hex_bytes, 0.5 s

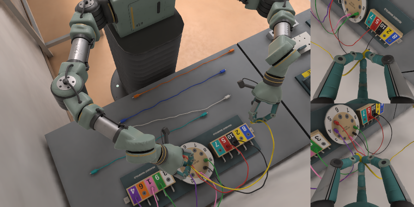R 113 781 68, 63 76 -12, 69 -63 -35, 7, tips 0 -16 147, 9 2 144, -9 2 144. L 370 783 230, -10 78 -61, -3 61 79, 7, tips 0 17 147, 9 -2 143, -9 -2 143. Base. Camera 1868, 0 94 35, 100 0 0

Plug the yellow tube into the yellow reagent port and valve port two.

7895A2CD66DB75773EFFF8008008008008008008008008006DCAFAC2294F7848A3FFF800800800800800800800800800800800800
